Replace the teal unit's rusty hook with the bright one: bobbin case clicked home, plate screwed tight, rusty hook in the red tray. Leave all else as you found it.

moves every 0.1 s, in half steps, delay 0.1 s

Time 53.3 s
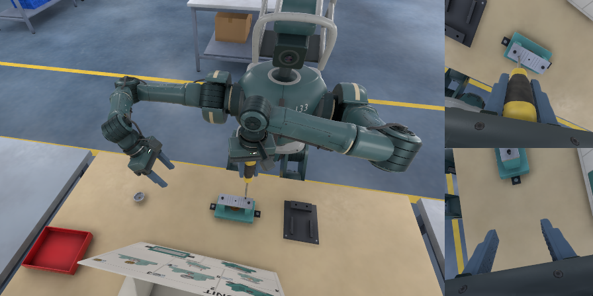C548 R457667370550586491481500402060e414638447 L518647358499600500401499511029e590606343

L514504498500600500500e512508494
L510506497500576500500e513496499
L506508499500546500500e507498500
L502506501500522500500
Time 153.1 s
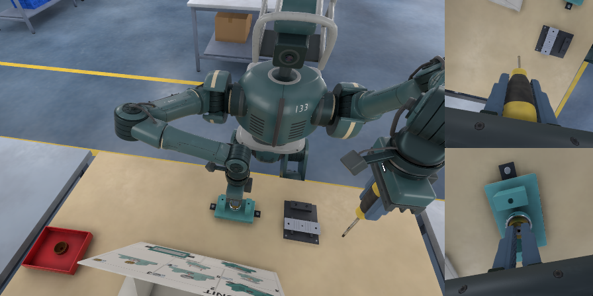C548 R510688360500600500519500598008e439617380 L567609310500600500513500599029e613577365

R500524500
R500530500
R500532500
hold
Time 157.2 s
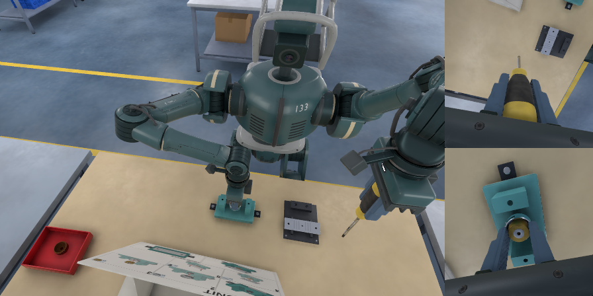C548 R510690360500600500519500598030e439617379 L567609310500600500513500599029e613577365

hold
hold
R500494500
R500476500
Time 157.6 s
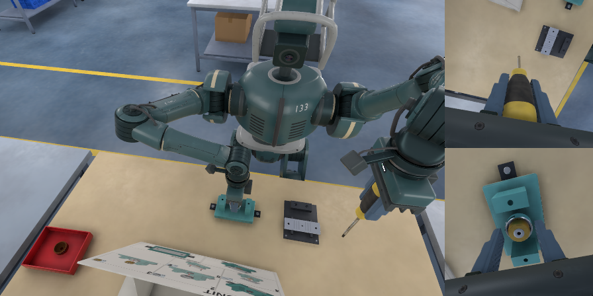C548 R510689360500600500519500598044e439617379 L567609310500600500513500599029e613577365

R506462499500500500520
R515462496
R534470490
R564484480
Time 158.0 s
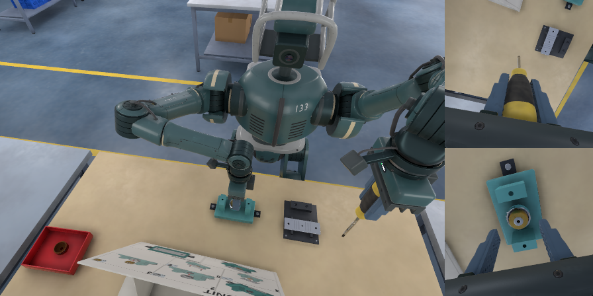C548 R513682359500600500519500598064e442614378 L567609310500600500513500599029e613577365

R590496472
R602502468e597492442
R604502469e601494450
R605502468e603498457
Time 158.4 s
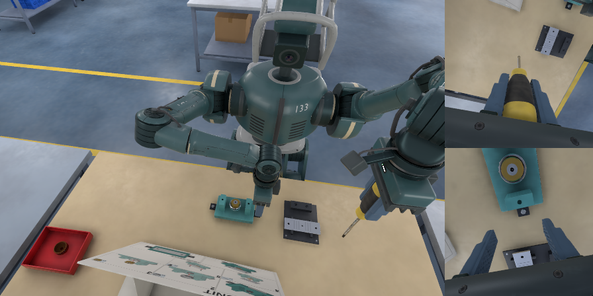C548 R531681353500600500519500598064e456612369 L567609310500600500513500599029e613577365

R605504468
R605506468
R596514471
R575534475
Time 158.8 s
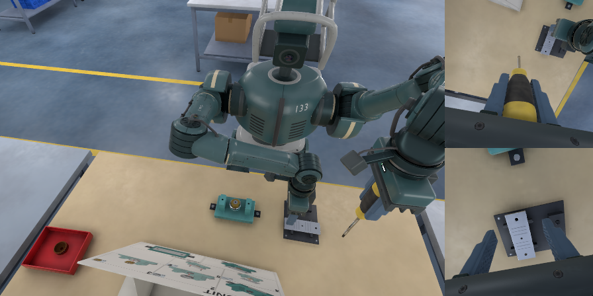C548 R556683346500600501519499598064e483614360 L567609310500600500513500599029e613577365

R550548482
R524550490
R508538496
R501518498
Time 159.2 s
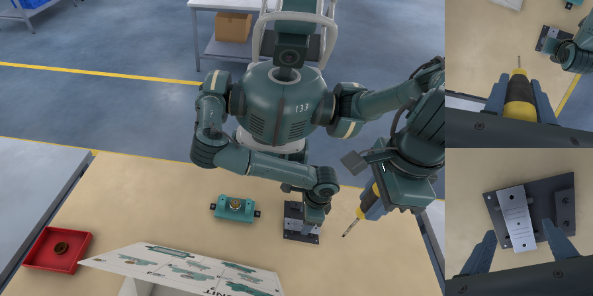C548 R563693344500600501519500598064e491620358 L567609310500600500513500599029e613577365

hold
hold
R500514500
R500526500
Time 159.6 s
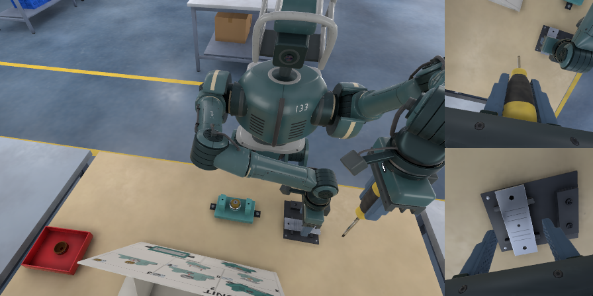C548 R563694344500600500519500598064e491621358 L567609310500600500513500599029e613577365

R500532500
R500528500
R500518500
hold
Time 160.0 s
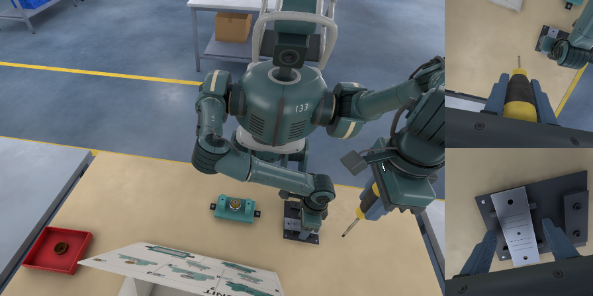C548 R563700344500600500519500598064e492624357 L567609310500600500513500599029e613577365

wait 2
R500498500500500500460
R500500500500500500460
R500500500500500500460
R500500500500500500460
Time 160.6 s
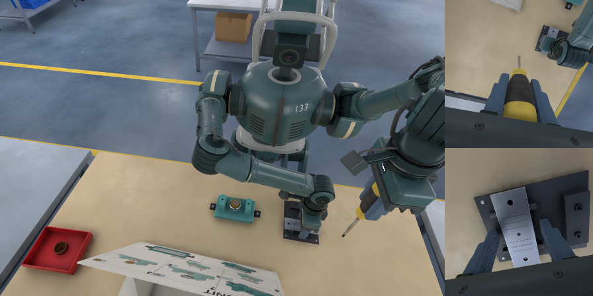C548 R563700344500600500519500598049e492624357 L567609310500600500513500599029e613577365

R500500500500500500460
R500500500500500500490
R500500500500500500490
R500500500500500500490
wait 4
R500486500
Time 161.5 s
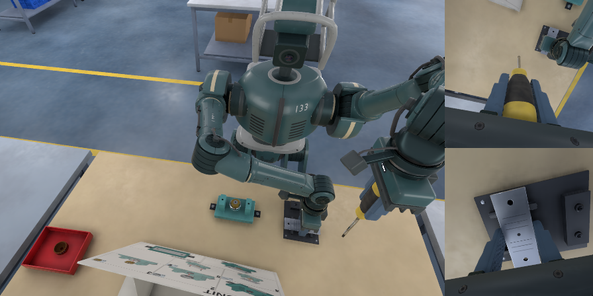C548 R563700344500600500519500598039e492624357 L567609310500600500513500599029e613577365

R497472500
R492460501
R481458506
R455462514
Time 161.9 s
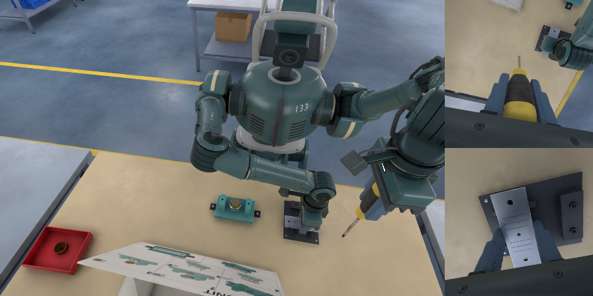C548 R562694344500600500519500598039e489620358 L567609310500600500513500599029e613577365

R428470524
R410474528
R407478529
R406478530e408474534
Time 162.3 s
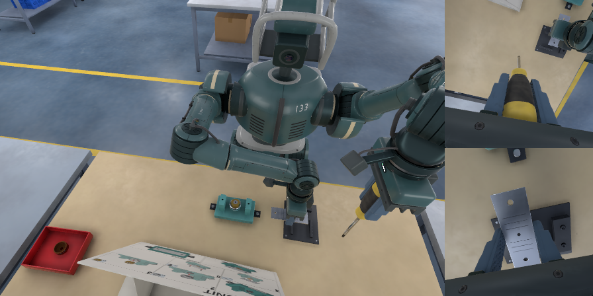C548 R546687349500600500519500598039e471615362 L567609310500600500513500599029e613577365

R403478531
R403476531
R406478530
R410480528
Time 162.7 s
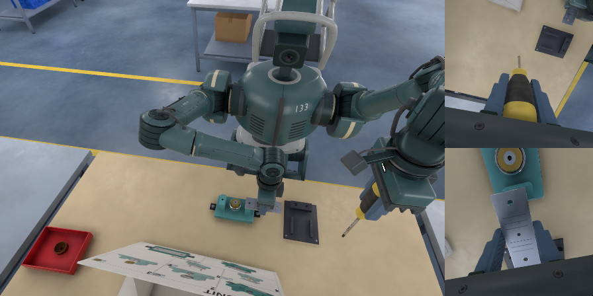C548 R526683355500600500519500598039e451612372 L567609310500600500513500599029e613577365

R417486526
R440500518
R465516511
R485528504
